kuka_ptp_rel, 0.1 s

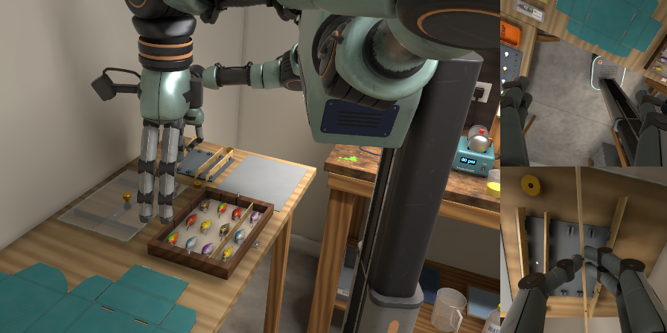R joints -1 48 79 47 -75 0, 422 -551 83, 10 -3 -99, 99 -14 10, 0, tips 0 -8 144, 12 6 146, -12 6 146. L joints 12 117 140 -63 78 -46, 314 325 461, 0 0 -100, 0 -100 0, 126, tips 0 75 145, 12 -74 147, -12 -74 147. Torso joints 934. Base. Camera 212 856 763, 0 -89 -46, -100 -3 7

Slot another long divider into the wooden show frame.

R: PTP_REL {A1 -1.84, A2 -0.41, A3 3.59, A4 -0.32, A5 -1.53, A6 -7.28}
R: GRIP(0.4)
L: PTP_REL {A1 -0.05, A2 0.05, A3 -0.02, A4 0.01, A5 -0.05, A6 -0.03}
